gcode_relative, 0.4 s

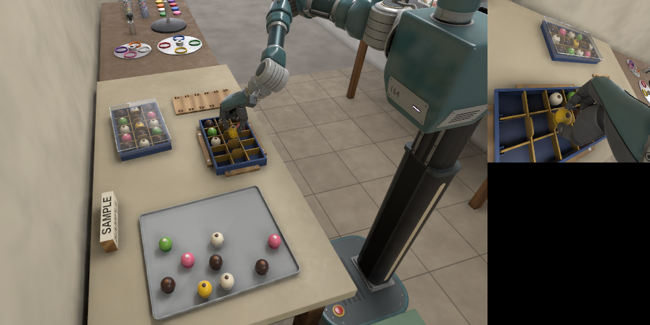R 443 -272 943, 2 -1 -100, 78 -63 2, 14, tips 15 26 124, 16 65 125, 7 45 64, -10 42 58, -22 41 52. Base. Camera 653 523 1559, -22 -70 -68, -96 29 0

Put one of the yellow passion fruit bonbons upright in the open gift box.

G91 G1 X0.2 Y-20.0 Z-25.7 A0.2 B0.2 C-3.0 S0.0
